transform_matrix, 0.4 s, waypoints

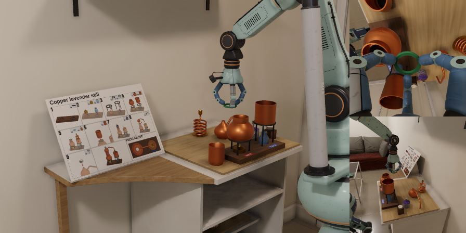R 381 60 199, 0 0 -100, 77 -64 1, 44, tips 0 -32 134, 26 15 133, -25 14 133. Base. Camera -761 1359 640, 72 -64 -27, -66 -75 0
matrix: 0.643 0.766 0.004 0.381 0.766 -0.643 -0.003 0.060 0.000 0.005 -1.000 0.199; gripper: 0.044; thumb: 0.000 -0.032 0.134; index: 0.026 0.015 0.133; middle: -0.025 0.014 0.133
base: 0.000 0.000 0.000

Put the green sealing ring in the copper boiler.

matrix: 0.643 0.766 -0.003 0.317 0.766 -0.643 0.001 0.077 -0.001 -0.003 -1.000 0.191; gripper: 0.030; thumb: 0.000 -0.029 0.133; index: 0.021 0.012 0.130; middle: -0.020 0.012 0.130
